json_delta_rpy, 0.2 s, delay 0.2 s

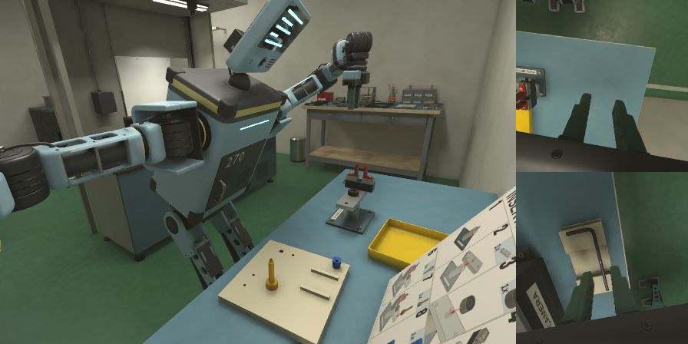R 282 -764 49, -1 -1 -100, -100 5 1, 22. L 389 319 315, 0 1 -100, 18 98 1, 28. Base. Camera 625 -714 434, -51 79 -34, 85 53 -4

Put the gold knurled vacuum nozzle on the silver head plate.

{"right": {"position": {"x": 12.4, "y": 45.6, "z": 6.7}, "rotation": {"roll": 0.1, "pitch": 0.2, "yaw": 0.6}, "grip": 0.26}}
